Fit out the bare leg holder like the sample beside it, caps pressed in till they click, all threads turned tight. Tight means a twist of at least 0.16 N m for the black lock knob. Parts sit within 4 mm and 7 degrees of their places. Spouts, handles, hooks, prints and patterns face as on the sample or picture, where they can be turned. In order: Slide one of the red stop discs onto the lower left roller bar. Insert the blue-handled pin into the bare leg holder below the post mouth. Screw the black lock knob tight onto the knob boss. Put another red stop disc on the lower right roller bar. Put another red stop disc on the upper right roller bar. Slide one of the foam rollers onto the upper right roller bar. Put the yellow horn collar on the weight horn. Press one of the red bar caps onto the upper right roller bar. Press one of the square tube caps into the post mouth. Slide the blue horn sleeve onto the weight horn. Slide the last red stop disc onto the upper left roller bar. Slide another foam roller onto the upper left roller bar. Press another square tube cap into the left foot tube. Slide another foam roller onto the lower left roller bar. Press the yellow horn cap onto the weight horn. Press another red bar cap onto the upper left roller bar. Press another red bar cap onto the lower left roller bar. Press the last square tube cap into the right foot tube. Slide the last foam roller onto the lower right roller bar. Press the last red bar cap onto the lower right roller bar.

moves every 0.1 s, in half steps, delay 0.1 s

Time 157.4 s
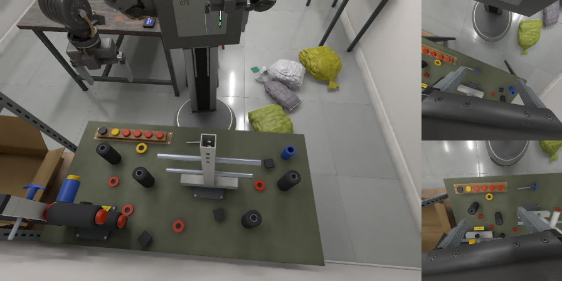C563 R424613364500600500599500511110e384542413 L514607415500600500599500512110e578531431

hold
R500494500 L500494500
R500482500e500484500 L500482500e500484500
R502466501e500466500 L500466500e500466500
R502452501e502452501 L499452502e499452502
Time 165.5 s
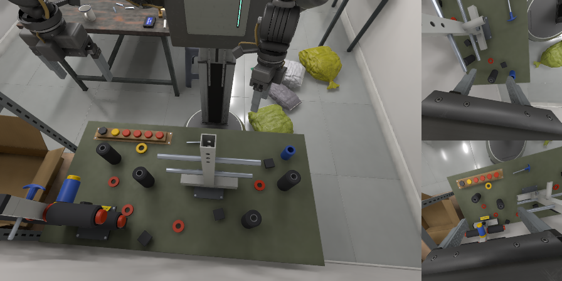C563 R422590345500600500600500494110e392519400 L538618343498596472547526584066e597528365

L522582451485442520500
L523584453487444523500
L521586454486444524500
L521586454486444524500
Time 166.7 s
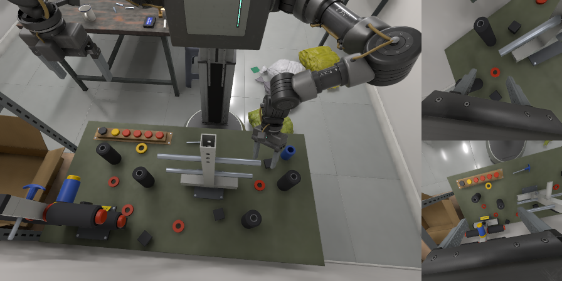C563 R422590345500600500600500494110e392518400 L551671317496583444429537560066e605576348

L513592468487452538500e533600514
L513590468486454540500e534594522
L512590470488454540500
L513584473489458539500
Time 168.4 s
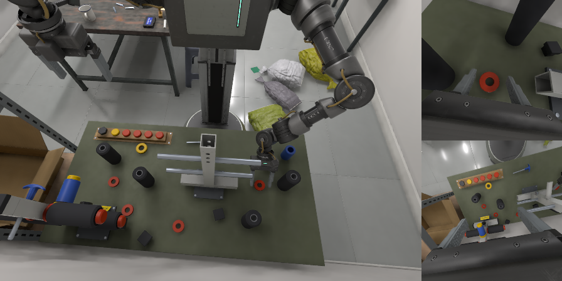C563 R422590345500600500600500494110e392518400 L555711306495571429400500507066e612616356

L500514500500500500500
hold
hold
hold
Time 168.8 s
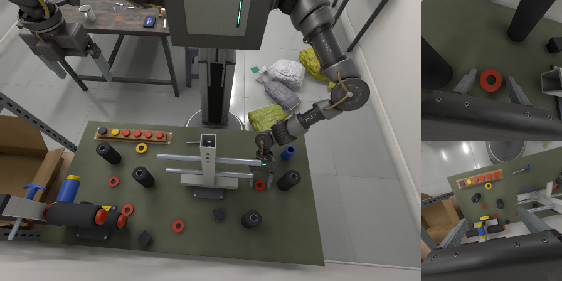C563 R422590345500600500600500494110e392518400 L555714306495571429400500507066e611619356

hold
L500498500500500500460
L500500500500500500460
L500500500500500500460
L500500500500500500460
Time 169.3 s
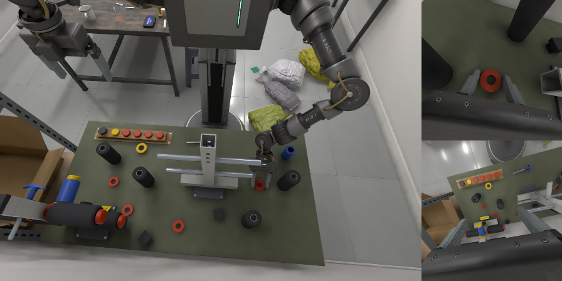C563 R422590345500600500600500494110e392518400 L555714306495571429400500507047e611619356

L500500500500500500490
L500500500500500500490
L500494500500500500490
L499484502
L500470504501498507500
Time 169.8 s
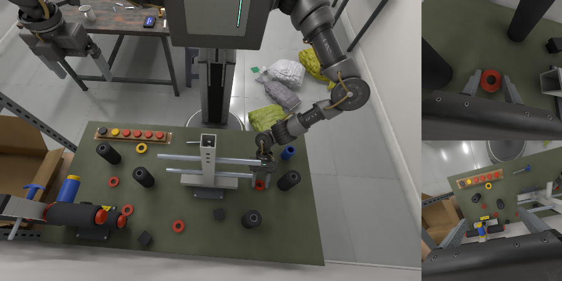C563 R422590345500600500600500494110e392518400 L555713306495571429400500507046e611619356

L497460512503494514500
L498458521505490526500
L497462529508486538500
L498464536511484548500
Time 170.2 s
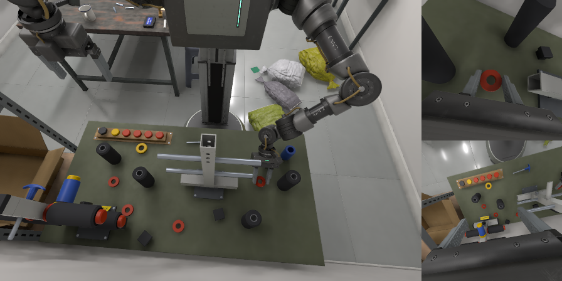C563 R422590345500600500600500494110e392518400 L555706309490571431401487502046e617616358

L496466537513482553500
L496466535514480555500e559492541
L495462528517480554500
L495458517521482554500
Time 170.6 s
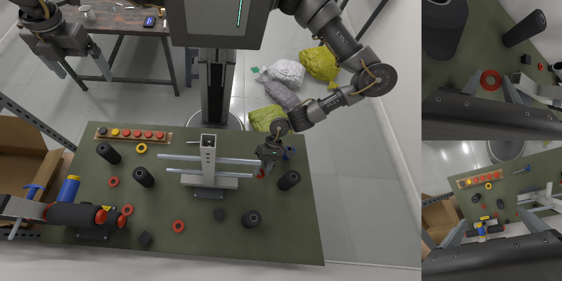C563 R423590345500600500600500494110e392518400 L554699316472571435413453486046e629614366

L494458504524482553500
L493458491526482552500
L490460481527482550500
L488462471530484549500
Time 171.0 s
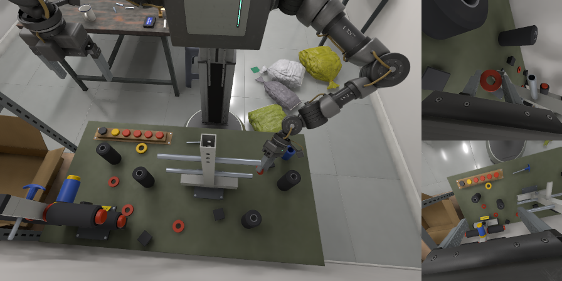C563 R422590345500600500600500494110e392518400 L553690317455567442438429466046e638611372

L487468469532484548500e503482497
L485470468535484547500e499486493
L481470466538484545500
L480470470537488543500
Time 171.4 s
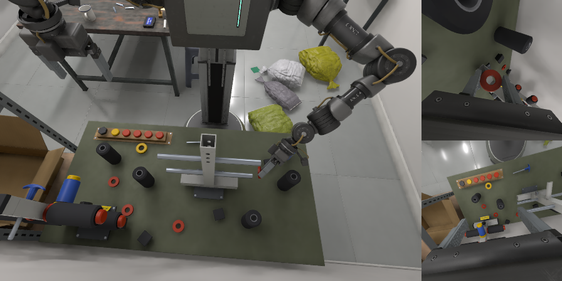C563 R422590345500600500600500494110e392518400 L550684310439562450468424444046e639608373

L477470476534488538500
L481476484529490529500
L483482489521494522500
L491490494512498513500
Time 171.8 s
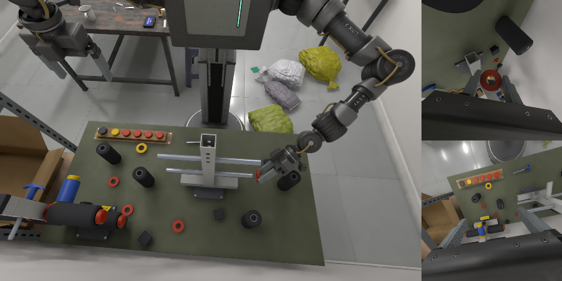C563 R422590345500600500600500494110e392519400 L546678306428556458491433426046e637608371

L496496498
hold
hold
L497500501500498500500
L493500501
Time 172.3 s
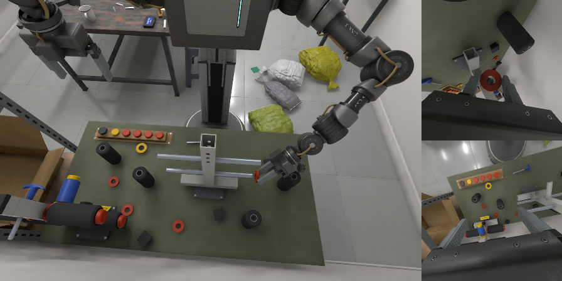C563 R422590345500600500600500494110e392519400 L545677305426554460494436424046e637609371

L484500502
L476500501
L460500503
L446500504
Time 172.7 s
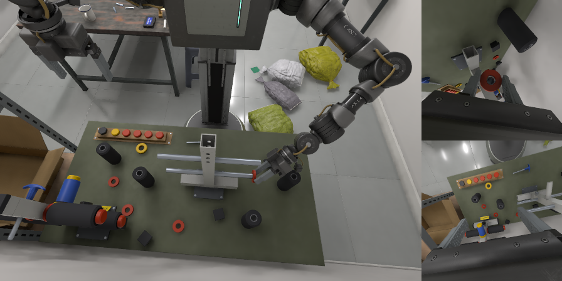C563 R422590345500600500600500494110e392519400 L542677305426554459495436424046e636609370

L428500507e459508468
L411498507
L402498508
L404500508
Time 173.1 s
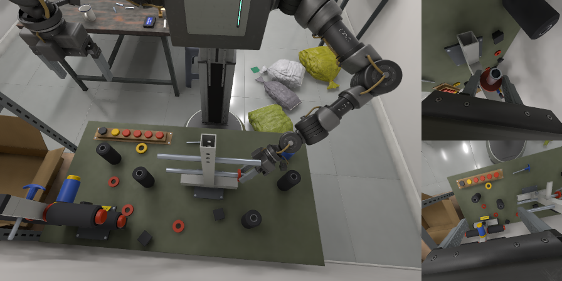C563 R423590345500600500600500494110e392518400 L526677306426554459495436424046e628611364

L412500510
L422500507
L446500504
L469498502e476498486
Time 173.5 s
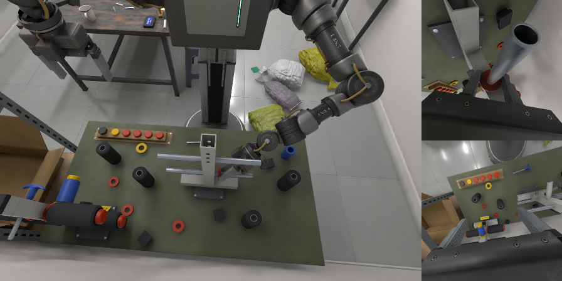C563 R422590345500600500600500494110e392518400 L509678308426554459495436424046e616616358

L488498502
hold
hold
hold
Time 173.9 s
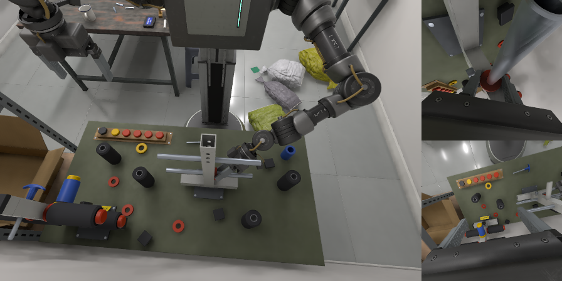C563 R423590345500600500600500494110e392519400 L507678308427554459495436424046e613615356

hold
L497498501500500500514
hold
hold
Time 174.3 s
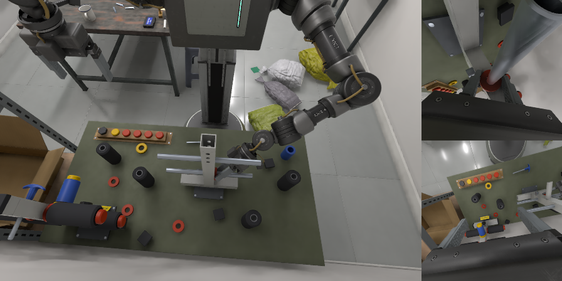C563 R423590345500600500600500494110e392519400 L507678308427555459495436424046e613615356

L497500501
hold
hold
L506498502
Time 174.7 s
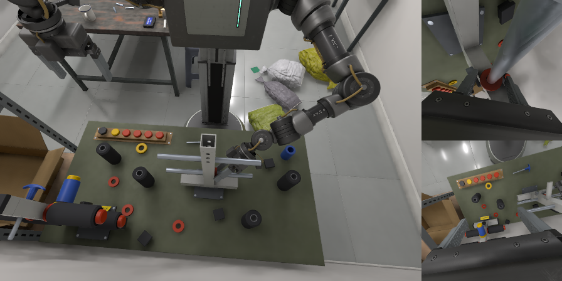C563 R422590345500600500600500494110e392519400 L506677308427554459495436424060e612615355

L513492505
L523482512
L536472519
L544470529497504497482
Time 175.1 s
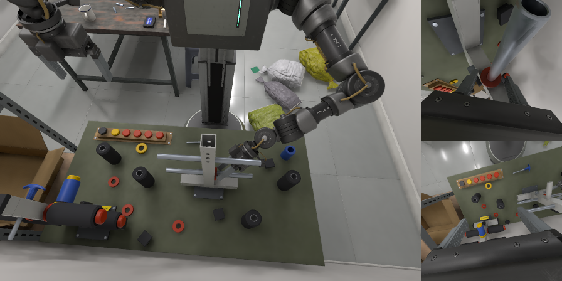C563 R422590345500600500600500494110e392519400 L509675310427554459495436424060e615614357

L545470538492510493500
L536480545484520485500
L523490550476528479500
L511500554470534473500
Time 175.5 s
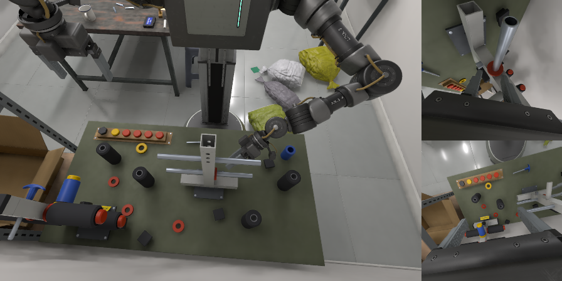C563 R423590345500600500600500494110e392519400 L518670317427557461483431430042e624609361

L503508557466538471500e500478496
L496510559464542470500
L494514558466542471500
L490516556466542471500
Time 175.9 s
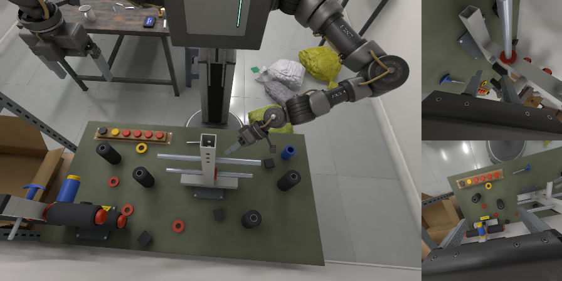C563 R422590345500600500600500494110e392518400 L518672329430563467453424456042e626605360

L487516558468544472500
L486518557468546472500
L485518552469546475500
L485522554469546476500e465494479
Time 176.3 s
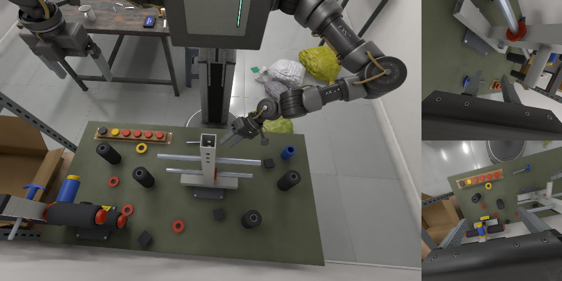C563 R422590345500600500600500494110e392518400 L515675340433569473430429492042e622603357

L483522553469548476500e461496478
L481524553470548477500e458498476
L480526550470550477500
L479526547471550480500
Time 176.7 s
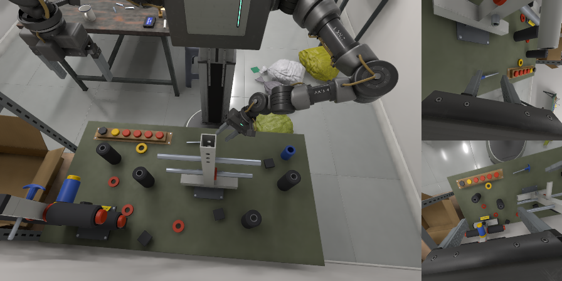C563 R422590345500600500600500494110e392518400 L512680351437575479423444531042e615603353

L476528544471550480500
L475532541473550481500
L473536539475552481500
L472540532474554483500e437506481
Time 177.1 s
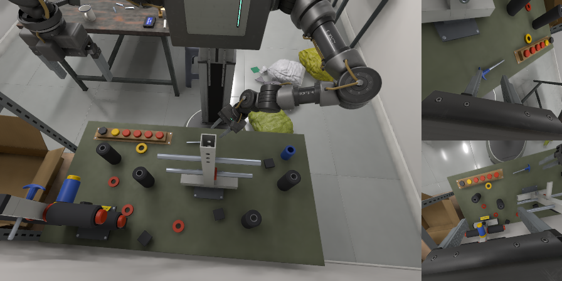C563 R422590345500600500600500494110e392518400 L507686359442580485434464566042e604604349

L471542525474554483500
L471544514476554486500
L472544504477554487500
L476544495479552487500
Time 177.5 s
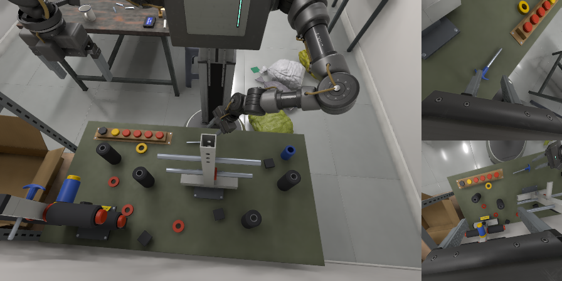C563 R422590345500600500600500494110e392518400 L501695364447584493462484591042e591606345

L481540488481550488500
L484532485484540491500
L490520487489528495500
L495512491493516497500
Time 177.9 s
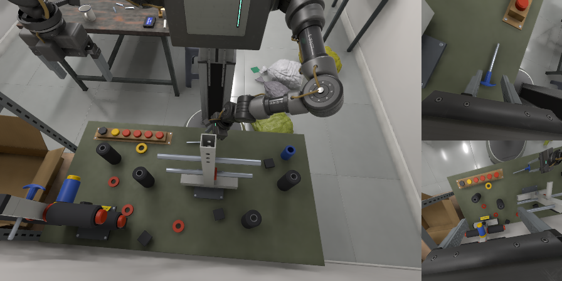C563 R422590345500600500600500494110e392518400 L497702361452588498491498600042e581607344

hold
hold
hold
L502512501500500500500
L501526503500502500500
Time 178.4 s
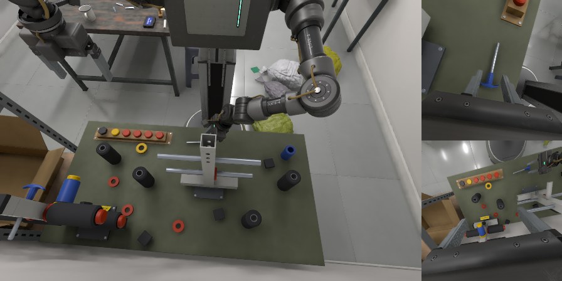C563 R422590345500600500600500494110e392518400 L496703361453588498496500600042e579607344

L503542503
L502548501501502498500
L502542501e504540512
L500528500e508536512
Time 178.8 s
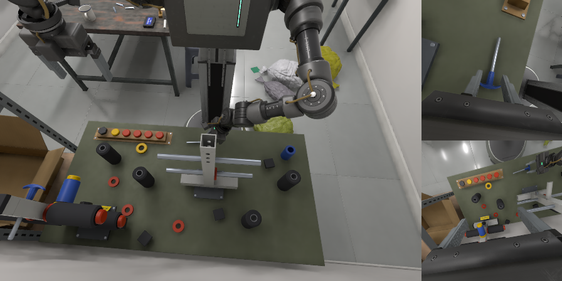C563 R422590345500600500600500494110e392518400 L497710361453588499498500600042e579613345

L502514501
hold
hold
hold
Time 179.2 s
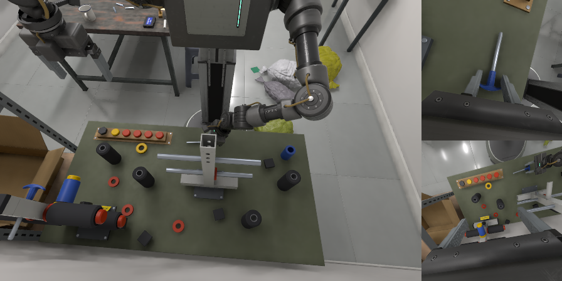C563 R422590345500600500600500494110e392519400 L497714361453588499498500600042e580618347

L500500500500500500460
L500500500500500500460
L500500500500500500460
hold
L499500502500500500472
hold
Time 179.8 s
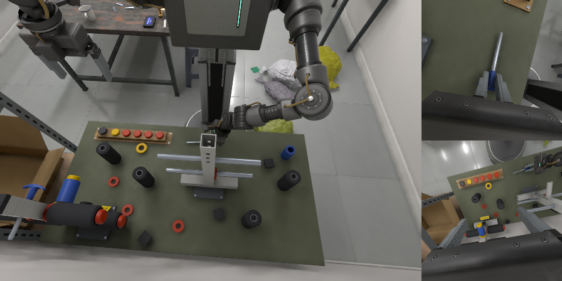C563 R422590345500600500600500494110e392519400 L497714361453588499498500600015e580618347

L500496500
L500484500
L501468498500496500500
L502438496501486498500
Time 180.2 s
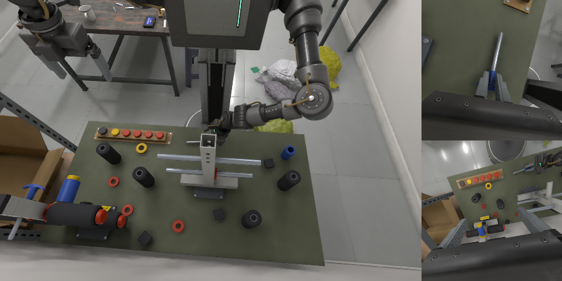C563 R422590345500600500600500494110e392519400 L497713361453588499497500600015e580617347

L503412493502474494500
L503392488504460491500e477412478
L503386486504448491500e454394479
L505380487502440490500e440384482
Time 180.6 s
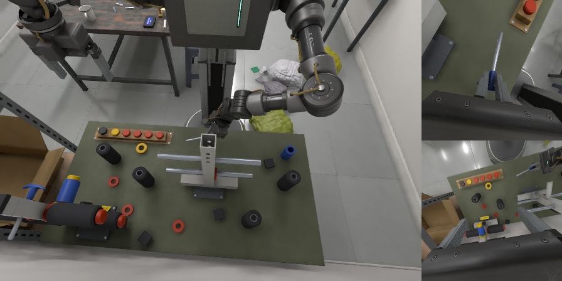C563 R423590345500600500600500494110e392518400 L498695359458590491476498597015e579605344

L507380488501436492500e427374490
L508378486500436494500
L509380484498438495500
L510380480495436496500
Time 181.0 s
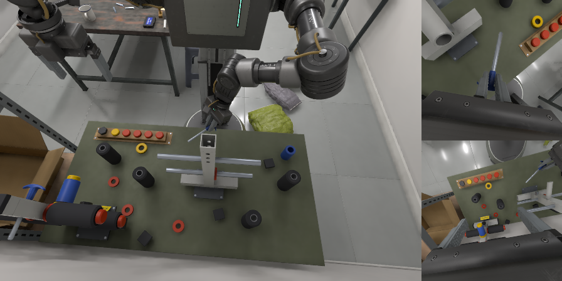C563 R422590345500600500600500494110e392518400 L499671356469592476438499578015e567581341

L509380478494436498500
L509382473493436501500e455370547
L509382467491438505500e464364561
L508388460489440506500e473372567
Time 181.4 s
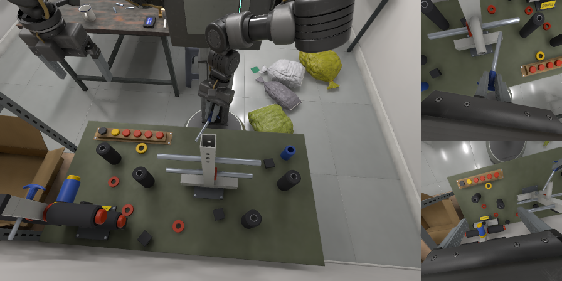C563 R422590345500600500600500494110e392518400 L501647352483591462410502544015e556554348

L507396455489444506500e484398560
L505422461490456504500e491436544
L504448469492470503500e493454534
L500476483e494474521
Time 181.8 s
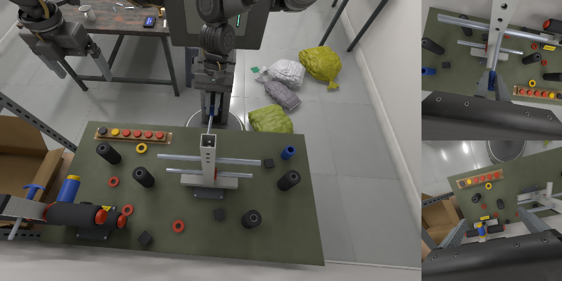C563 R422590345500600500600500494110e392518400 L502628344495587451401500511015e552533360

hold
L500500500500500500500
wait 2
L503500499
L502502496
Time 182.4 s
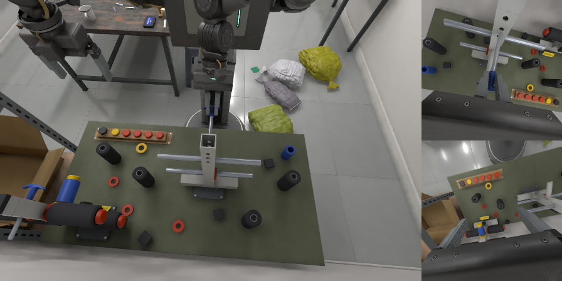C563 R422590345500600500600500494110e392518400 L502626342496587450400500507015e551530362

L501502492
L501500487
L502500486
L501500487
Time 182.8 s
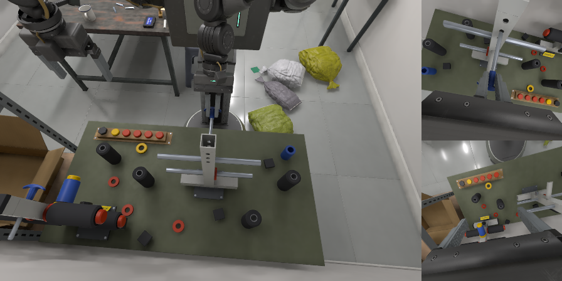C563 R422590345500600500600500494110e392518400 L502627340496587451400500507015e552531362

L499498493
hold
hold
hold
L500500500
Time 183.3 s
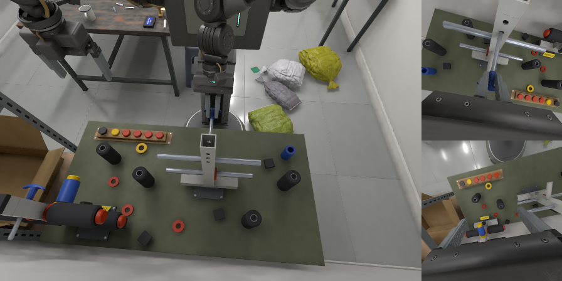C563 R422590345500600500600500494110e392518400 L502627340496587451400500507015e553531361

L502500505
L501500507
hold
hold
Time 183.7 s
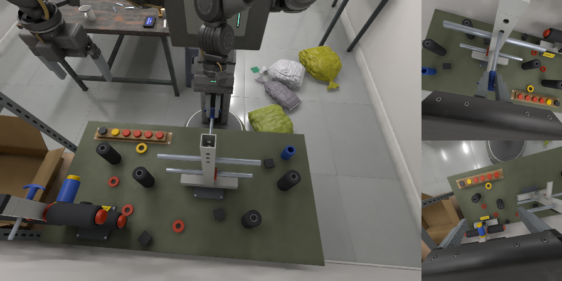C563 R422590345500600500600500494110e392518400 L502627340496587450400500507015e552531361

hold
hold
hold
L500498500
L499498497
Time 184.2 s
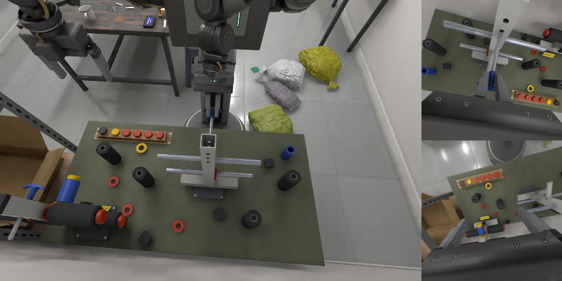C563 R422590345500600500600500494110e392518400 L502627341496587450400500507015e552531361

L498498495
L499500493
L499498491
hold
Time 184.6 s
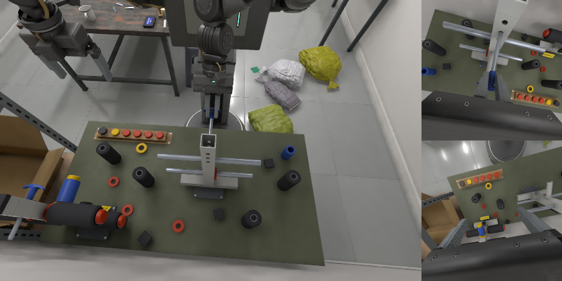C563 R422590345500600500600500494110e392518400 L502627340496587450400500507015e552531361

hold
hold
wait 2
L499500491
L499500482500498500500
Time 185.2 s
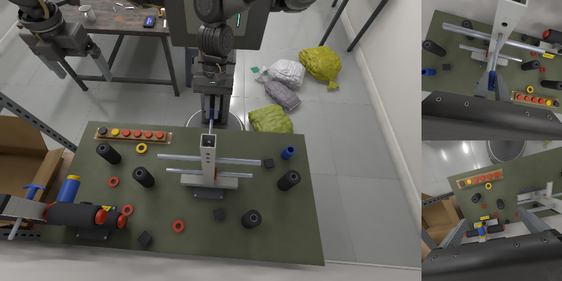C563 R422590345500600500600500494110e392518400 L502626339496587450400500507015e552531361

L498500469
L496500462
L497500464
L499498476
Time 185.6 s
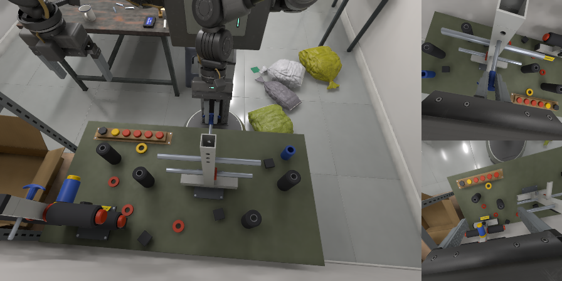C563 R422590345500600500600500494110e392518400 L502626334497587451400500506015e554533359

L500498485
L499498491
hold
hold
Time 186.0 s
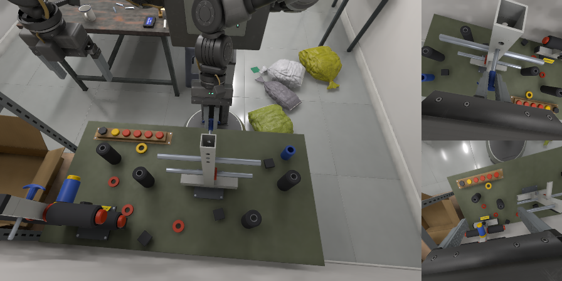C563 R422590345500600500600500494110e392518400 L501626330497587451400500506015e555534358

L500500500
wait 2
L498498484
L496498466
L497500449e505510493
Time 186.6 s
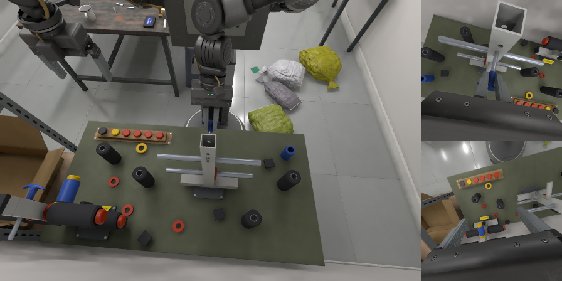C563 R422590345500600500600500494110e392518400 L501626327497587450400500506015e555535358

L497502445e505510493
L497500454500500500500
L499498471
L500498489
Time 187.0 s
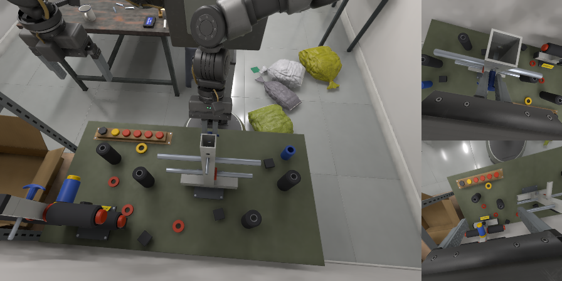C563 R422590345500600500600500494110e392519400 L500627318497587451400500506015e556537357

L500498496
hold
hold
R488496514500504500460e491492522 L500500496500500500517
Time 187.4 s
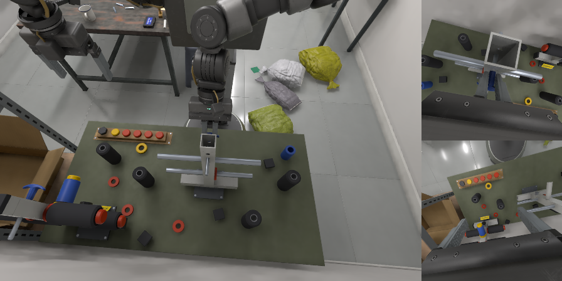C563 R422590345500600500600500494110e392519400 L500626317497587451400500506015e556537356

R473492539500510500460e482482549
R452484571500518500460e469476587
R433480596500522500500e462476614
R420478612500526500500e458486630
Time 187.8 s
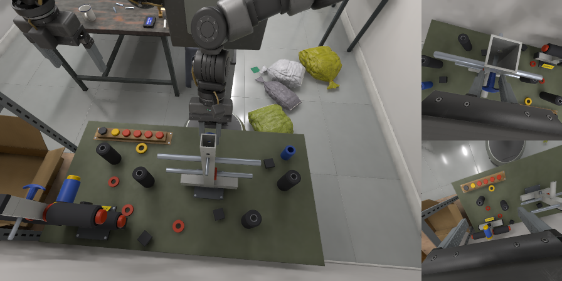C563 R416588355500600500599500485110e389516409 L501626317497587452400500506032e556537356

R417482615502526501500e466492631 L497498501
R415488614502526501464e476496633 L500492504
R415494614502524501500e488498636 L501484507
R413502614502524501500e497502630 L505474515
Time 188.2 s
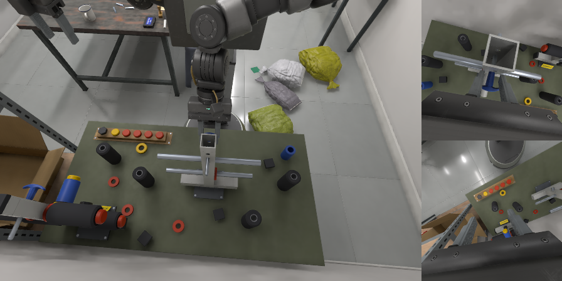C563 R398585377500600499595499468062e381514436 L500626317497587451400500506032e556537356

R412512611502522501500e508506620 L503468520
R410530606502522501500e503516605 L501470520
R407548596501522503500e503520590 L499478513
R413572577501520503500e484534565 L500488506
